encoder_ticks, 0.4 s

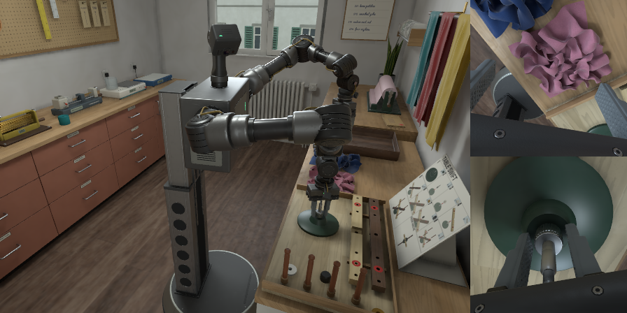R joints 103 7 -128 106 -52 3 -102, 467 -95 66, 0 0 -100, -95 -30 0, 37. L joints 126 36 -129 94 -72 27 0, 551 350 271, 0 0 -100, 61 -79 0, 110. Torso joints 741. Base. Camera 353 -1089 789, -19 87 -45, 98 22 0
3219,2127,597,3256,1453,2083,891,37,3485,2462,575,3120,1232,2355,2048,110,741,0,0,2048

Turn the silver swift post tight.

3218,2127,601,3255,1449,2083,736,0,3486,2461,575,3120,1231,2357,2046,110,740,0,0,2048
